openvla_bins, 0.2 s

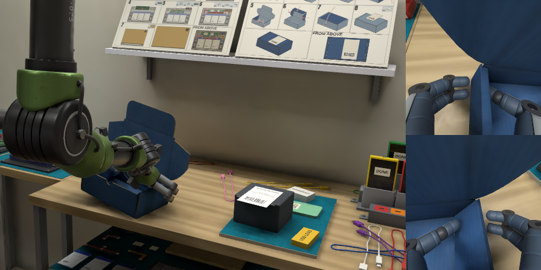R -111 160 1200, 40 58 71, 79 18 -59, 40, tips 0 -29 129, 12 28 130, -12 28 130. L -271 115 1312, 38 58 72, 80 18 -57, 15, tips 0 17 128, 12 -14 130, -12 -14 130. Base. Camera 1308, 5 -97 -24

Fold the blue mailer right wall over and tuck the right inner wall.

128 111 108 111 123 140 80 128 128 128 128 128 128 128 128 128 115 105 122 114 128 136 27 128 127 128 128 128 128 128 128 128 128 128 128
